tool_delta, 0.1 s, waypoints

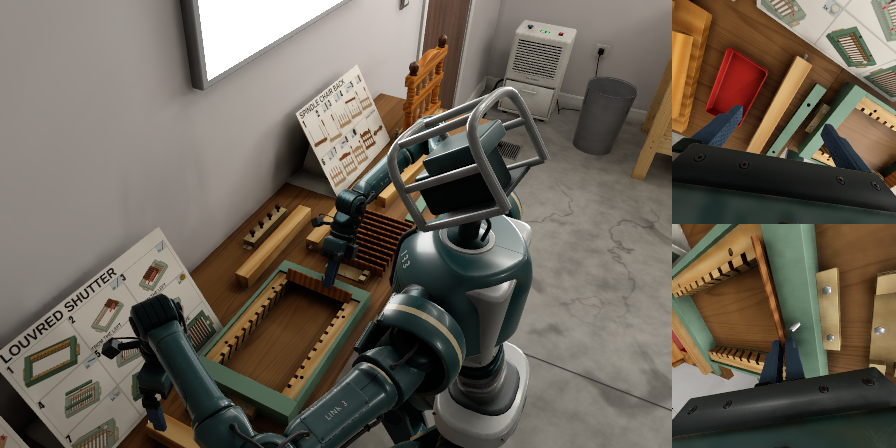R 7 1013 1024, -24 86 -44, 40 50 77, 6. L -269 889 604, 0 100 0, 21 0 98, 110. Base. Camera 1075, 2 63 78, 100 -3 0

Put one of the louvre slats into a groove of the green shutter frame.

R500499501500500500494 L500500500 B499500500
